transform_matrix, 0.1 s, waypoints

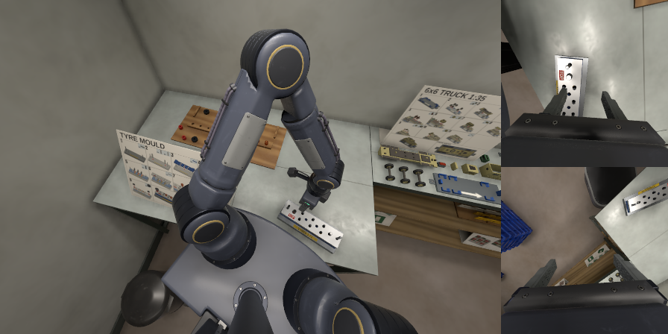R 331 -431 1157, 1 0 -100, 29 96 0, 110. L 331 -2 899, 0 0 -100, 100 1 0, 66. Base. Head 35 61. Camera 26 35 1577, 39 27 -88, 57 -82 0
right matrix: -0.956 0.294 0.006 0.331 0.294 0.956 0.000 -0.431 -0.006 0.002 -1.000 1.157; gripper: 0.110
left matrix: -0.010 1.000 0.001 0.331 1.000 0.010 0.000 -0.002 0.000 0.001 -1.000 0.899; gripper: 0.066
base: 0.000 0.000 0.000
head: 0.603 1.073

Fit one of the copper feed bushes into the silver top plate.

right matrix: -0.956 0.294 0.006 0.331 0.294 0.956 -0.002 -0.431 -0.006 0.000 -1.000 1.157
left matrix: -0.017 1.000 0.002 0.374 1.000 0.017 0.004 0.064 0.004 0.002 -1.000 0.900
head: 0.601 1.071
